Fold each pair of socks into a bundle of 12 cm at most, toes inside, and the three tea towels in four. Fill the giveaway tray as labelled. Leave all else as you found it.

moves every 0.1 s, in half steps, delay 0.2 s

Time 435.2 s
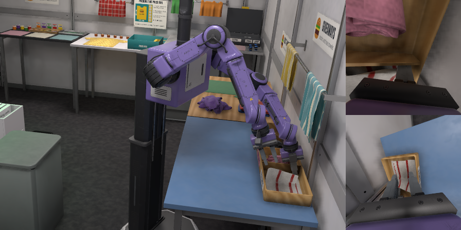C521 R611687605541591495410542513030e547570637 L656725650530595495594469487000e614641726

L483442503501500497500
L473430505501500497500
L461424505500500496500e526468531
L450428507500500496526
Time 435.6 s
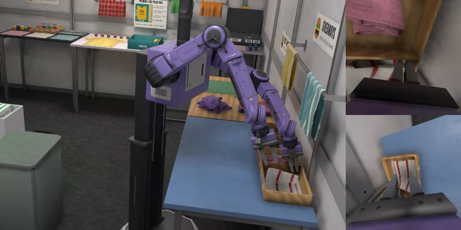C521 R611687605541591495410542513030e547570637 L653717651532595495594468487010e617636730

L445432505500500496500
L442432505501500495500
L438434502501500495500
L437434501501500495500e508470505
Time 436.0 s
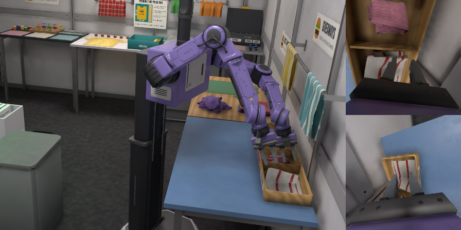C521 R611687605541591495410542513030e547570637 L645706651534594495593465487036e620632735

L436436499500500496500
L438438498500500496500
L440446497500500496500
L446452495501500495500
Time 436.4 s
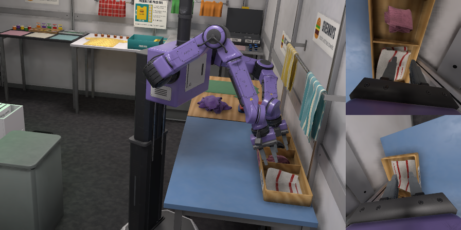C521 R611687605541591495410542513030e547570637 L633692651538592494591462487036e622624736

L457464495
L467474496501500497500e497486488
L483484499e499494494
L493494500e499504498
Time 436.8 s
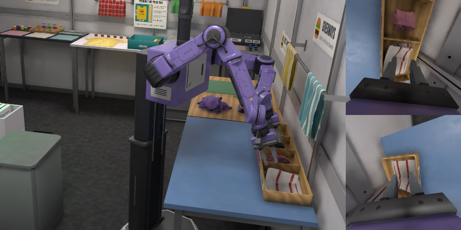C521 R611687605542591495410542513030e547570637 L624685650541591494590459487036e622619734

Le499504498
hold
hold
R499484494499500498506 L495484496499500498500
